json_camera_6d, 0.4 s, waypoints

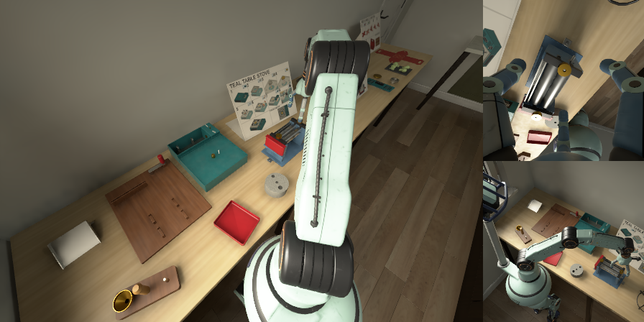R 278 -233 831, 5 63 77, 67 55 -50, 116, tips 0 -67 148, 57 33 148, -57 33 148. Base. Camera 700, 0 -63 -78
{"arm": {"position": [0.278, -0.233, 0.831], "rotation": [0.742, -0.543, 0.394, 0.669, 0.552, -0.498], "gripper": 0.116, "thumb": [0.000, -0.067, 0.148], "index": [0.057, 0.033, 0.148], "middle": [-0.057, 0.033, 0.148]}, "base": [0.000, 0.000, 0.000]}

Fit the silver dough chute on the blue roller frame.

{"arm": {"position": [0.218, -0.211, 0.804], "rotation": [0.326, -0.763, 0.559, 0.936, 0.176, -0.306], "gripper": 0.142, "thumb": [0.000, -0.083, 0.147], "index": [0.072, 0.041, 0.146], "middle": [-0.071, 0.041, 0.147]}, "base": [0.000, 0.000, 0.000]}
